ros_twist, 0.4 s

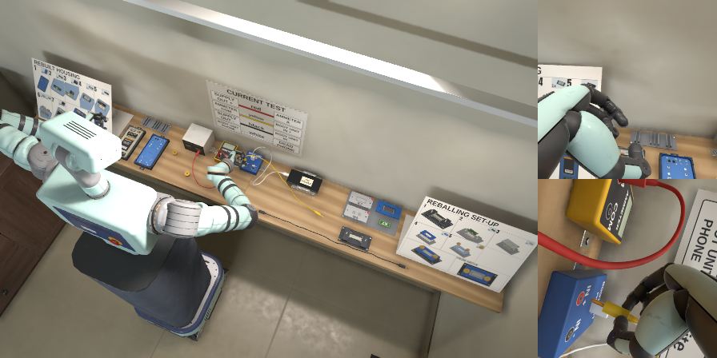R 513 -214 71, 49 -67 -55, 83 55 7, 2, tips 15 27 90, 16 47 92, 5 37 53. L 341 324 263, 39 -57 -72, -86 -51 -6, 14, tips 14 -21 91, 14 -58 92, 5 -36 62. Base. Camera -303 -631 1592, 44 17 -88, 37 -93 1

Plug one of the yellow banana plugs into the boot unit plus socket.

right_twist: {linear: {x: -0.002, y: 0.003, z: -0.023}, angular: {x: -0.23, y: -0.03, z: 0.00}}
right_gripper: {position: 0.000}
right_thumb: {thumb_x: 0.000, thumb_y: 0.000, thumb_z: 0.000}
right_index: {index_x: 0.000, index_y: 0.000, index_z: 0.000}
right_middle: {middle_x: 0.000, middle_y: 0.000, middle_z: 0.000}
left_twist: {linear: {x: 0.000, y: 0.000, z: 0.000}, angular: {x: 0.00, y: 0.00, z: 0.00}}
left_gripper: {position: 0.014}
left_thumb: {thumb_x: 0.000, thumb_y: 0.000, thumb_z: 0.000}
left_index: {index_x: 0.000, index_y: 0.000, index_z: 0.000}
left_middle: {middle_x: 0.000, middle_y: 0.000, middle_z: 0.000}
cmd_vel: {linear: {x: 0.000, y: 0.000}, angular: {z: 0.000}}
